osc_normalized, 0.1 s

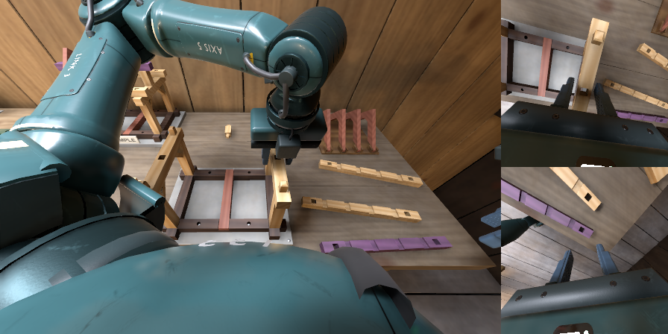R 428 -292 120, 0 -1 -100, 96 -27 0, 44. L 343 116 178, 23 13 -97, 50 -87 0, 38. Base. Head 30 48. Camera 98 39 430, 58 33 -74, 50 -87 0

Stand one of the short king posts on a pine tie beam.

[0.000, 0.000, 0.000, 0.000, 0.000, 0.000, 0.19, 0.000, 0.000, 0.030, 0.000, 0.000, 0.000, 0.30, 0.000, 0.000, 0.000, 0.000, 0.000]
